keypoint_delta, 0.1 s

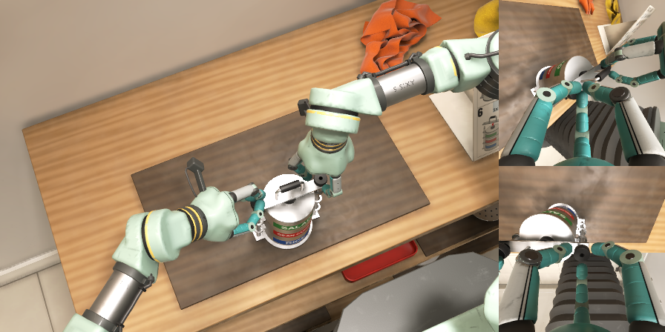R 108 999 455, 0 100 0, 99 0 -12, 32, tips 0 -24 147, 21 12 147, -20 12 147. L -13 991 407, 66 57 49, 46 -82 33, 3, tips 0 10 147, 8 -5 146, -9 -5 146. Base. Camera 1205, -2 90 43, 100 3 0

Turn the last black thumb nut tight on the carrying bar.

R500508501495501500504501499t500500500i501500500m500500500 L500505500505493502496509495t500500500i501494501m497487503 B500500500
